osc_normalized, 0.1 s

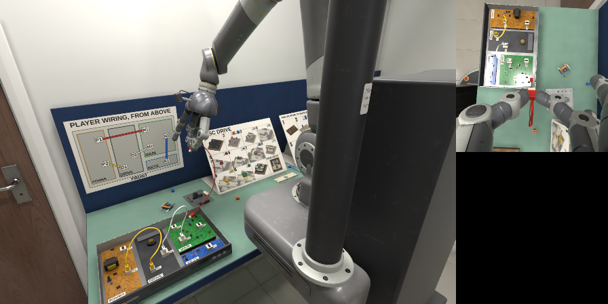R 466 164 1128, -2 38 -93, 100 4 -1, 7, tips 0 -16 175, 30 94 176, 0 15 177, -30 96 176. Base. Camera -227 402 1380, 82 -44 -37, -49 -87 -5

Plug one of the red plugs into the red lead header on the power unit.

[-0.008, 0.102, -0.070, -0.042, 0.004, 0.002, 1.00, 0.000, 0.000, 0.000, 0.000, 0.000, 0.000, 0.000, 0.000, 0.000, 0.000, 0.000, 0.000, 0.000, 0.000, 0.000]
